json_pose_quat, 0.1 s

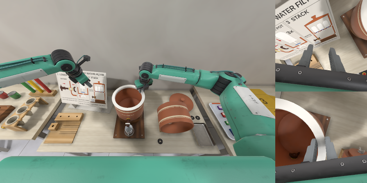R 590 -29 267, 19 8 -98, 42 -91 0, 20. L 560 316 367, 34 1 -94, -65 -72 -25, 38. Base. Head 0 48. Camera 134 2 767, 67 0 -75, 0 -100 0
{"right": {"position": [0.590, -0.029, 0.267], "rotation": [0.021, -0.971, -0.215, -0.101], "gripper": 0.020}, "left": {"position": [0.560, 0.316, 0.367], "rotation": [0.070, -0.914, 0.366, -0.160], "gripper": 0.038}, "base": [0.000, 0.000, 0.000], "head": [0.000, 0.838]}

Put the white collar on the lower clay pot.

{"right": {"rotation": [0.021, -0.971, -0.215, -0.105], "gripper": 0.042}, "left": {"position": [0.561, 0.316, 0.367], "rotation": [0.071, -0.914, 0.366, -0.160]}}
